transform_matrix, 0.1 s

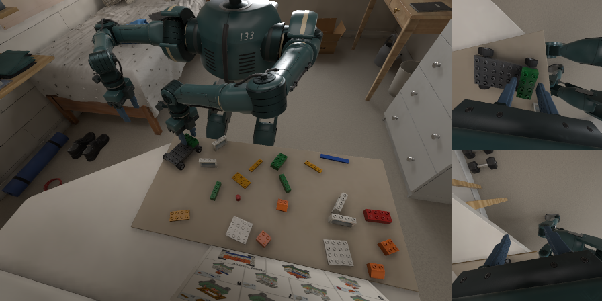R 292 -360 130, 0 0 -100, -99 -14 0, 70. L 308 -118 66, 0 0 -100, -94 33 0, 41. Base. Camera 744 225 653, -56 -25 -79, -32 95 -7
right matrix: 0.145 -0.989 0.000 0.292 -0.989 -0.145 -0.004 -0.360 0.004 0.001 -1.000 0.130; gripper: 0.070
left matrix: -0.327 -0.945 -0.001 0.308 -0.945 0.327 -0.003 -0.118 0.003 0.000 -1.000 0.066; gripper: 0.041
base: 0.000 0.000 0.000

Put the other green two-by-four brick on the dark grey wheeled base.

right matrix: 0.145 -0.989 0.000 0.292 -0.989 -0.145 -0.004 -0.360 0.004 0.001 -1.000 0.131
left matrix: -0.327 -0.945 -0.001 0.308 -0.945 0.327 -0.002 -0.108 0.003 0.001 -1.000 0.089
